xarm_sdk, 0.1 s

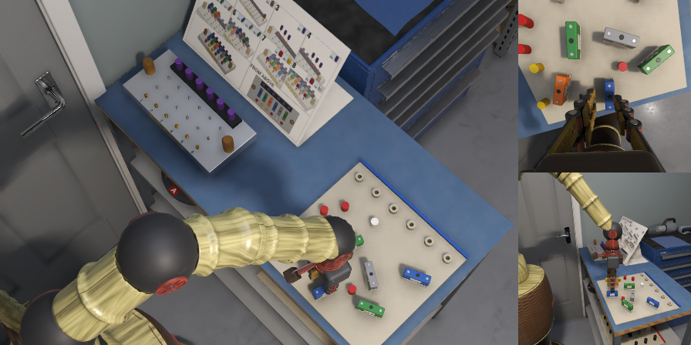R 523 -110 82, 1 1 -100, -15 -99 -1, 30. Camera 185 -400 1658, 22 33 -92, 80 -60 -3
arm.set_servo_cartesian([522.7, -110.0, 81.6, -179.3, -0.2, -8.7])
arm.set_gripper_position(192)

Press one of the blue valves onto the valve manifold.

arm.set_servo_cartesian([522.0, -119.6, 79.0, -179.9, 0.0, -8.9])
